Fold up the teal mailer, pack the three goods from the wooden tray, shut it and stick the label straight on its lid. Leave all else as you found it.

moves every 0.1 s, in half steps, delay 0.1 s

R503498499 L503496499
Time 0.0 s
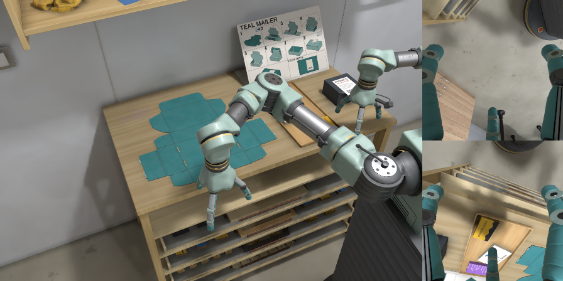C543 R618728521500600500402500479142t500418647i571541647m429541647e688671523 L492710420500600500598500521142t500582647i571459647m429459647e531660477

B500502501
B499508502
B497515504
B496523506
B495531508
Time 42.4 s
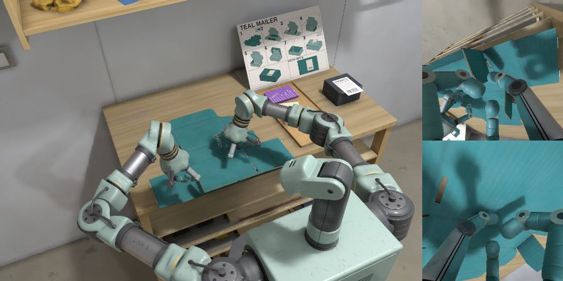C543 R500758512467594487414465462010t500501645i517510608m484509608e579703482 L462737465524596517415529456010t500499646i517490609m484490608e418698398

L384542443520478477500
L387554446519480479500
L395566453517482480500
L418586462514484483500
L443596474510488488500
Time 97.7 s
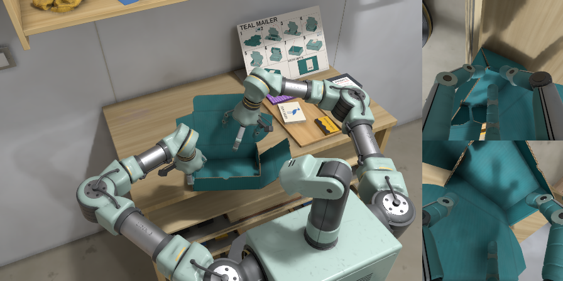C543 R515720498474596508407477472106t500439646i552530647m447530647e601680482 L470735474502595533409488540024t500520646i517490646m482490647e422680403

R639506506 L524486545487456475500t500495500i496502500m504502500
R637510505503502499500 L524490545489456476500t500495500i496502500m504502500
R637512505501502498500 L525496546489456476500t500495500i496502500m504502500
R634516508501502498500 L527506546489456476500t500495500i496503500m504503500
R628532513501502498500 L528526551489454476500t500495500i496503500m505503500
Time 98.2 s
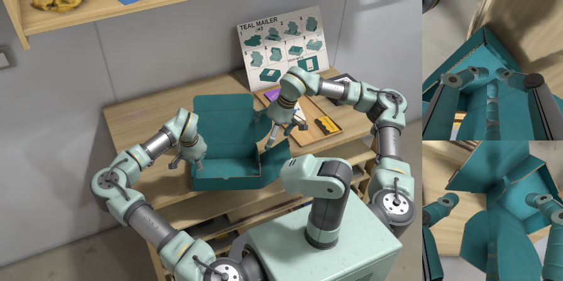C543 R543722500475596510406478473106t500439646i552530647m447530647e626683477 L475733483509596526401507511011t500512647i512493647m487492647e428682411

R614546517 L531546554489456476500t500495500i496503500m505503500
R580540513 L532564558489456476500t500495500i496502500m505503500
L532576558489458476500t500496500i495502500m505503500
R516508501 L527592548491464481500t500499499i497502499
L519602533494472486500t500495498i494504497m506504497
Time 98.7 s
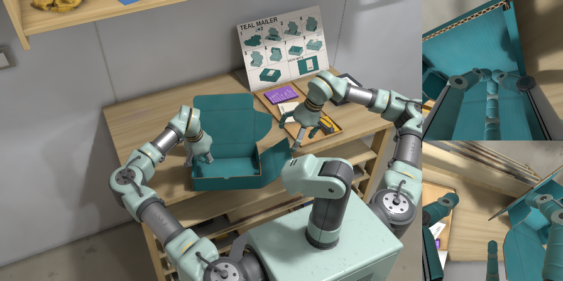C543 R561729503475596510406478474106t500439646i552530647m447531647e639687472 L481744494518596522405523480000t500506647i507495648m492495648e437694420

L511592518497484491500t500494497m506504496
L505578506
L502542501
Lt500491496i489508493m512507493
R498498499 Lt500481489i476515481m525515481
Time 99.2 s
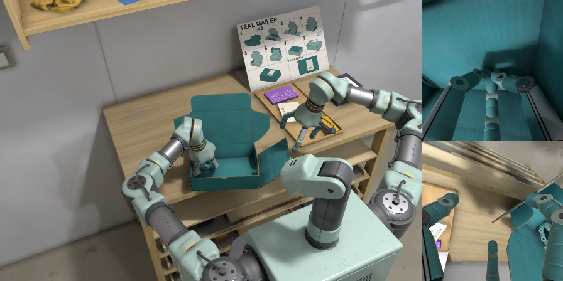C543 R561729503475596511406479473106t500439646i552530647m447531647e639687471 L483757498521595522408527471000t500504646i507495647m493495647e440702422

L501524498t500472480i466522467m535521466
Lt500473479i466522466m535522465
hold
hold
hold
R496498501
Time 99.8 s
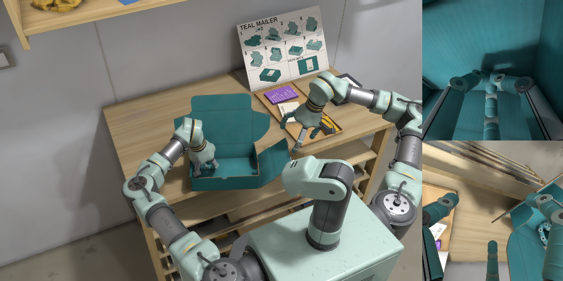C543 R561729503475596511406479474106t500439646i552530647m447531647e639687472 L483757498521595522408527471000t500502645i505494646m495494647e440702422

hold
R496500501
hold
hold
R497498501
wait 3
L501522498500500500500 B500501499
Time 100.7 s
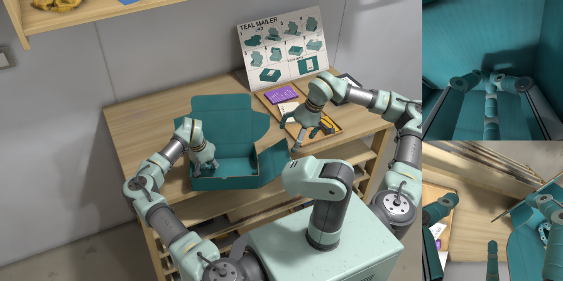C543 R560729503475596511406479474106t500439646i552530647m447531647e638687472 L483757498521595522408527470000t500502645i505494646m495494647e440702422

R497498501 L499522497 B500502498
R497498503500498500500 L499522497500498500500 B500503496
R496498505 B500505495
R496498507500496500500 L499520497498498499500 B500506494
R495498509 L497520497498496499500 B500507493
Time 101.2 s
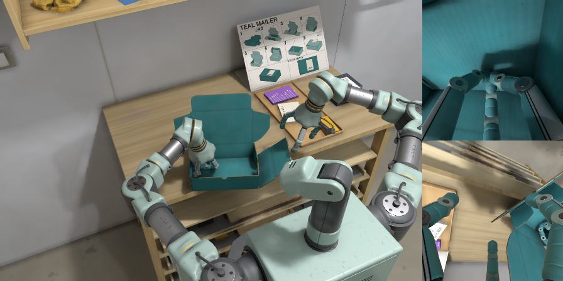C543 R560729503475596511406479474106t500439646i552530647m447531647e638687471 L483757498521595522408527471000t500502645i505494646m495494647e439702422

R494498511500496500500 B500508492
R494500513500494500500 L497520497500496500500 B499509491
R494498513500494500500 L495520496500496500500 B499510490
R494498513500494500500 L495520494500494500500 B500511488
R493498515500494500500 L494520494498494499500 B500512487
